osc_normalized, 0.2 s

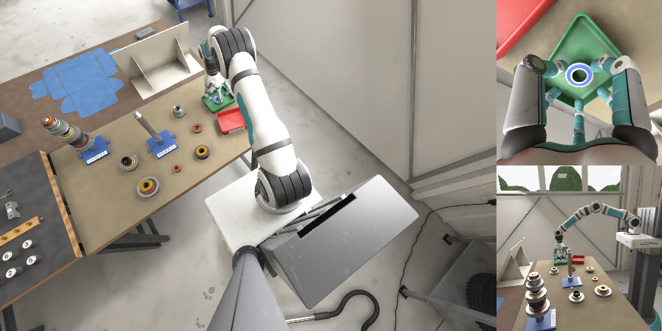R 727 -104 857, 0 0 -100, 99 -17 0, 68, tips 0 -42 147, 40 -13 146, 24 34 147, -25 34 147, -40 -13 146. Base. Camera -7 155 1645, 32 -21 -92, -53 -85 0

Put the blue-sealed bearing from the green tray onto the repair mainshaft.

[0.001, 0.005, -0.064, 0.000, 0.000, 0.000, 0.14, 0.000, 0.000, 0.000, 0.000, 0.000, 0.000, 0.000, 0.000, 0.000, 0.000, 0.000, 0.000, 0.000, 0.000, 0.000, 0.000, 0.000, 0.000]
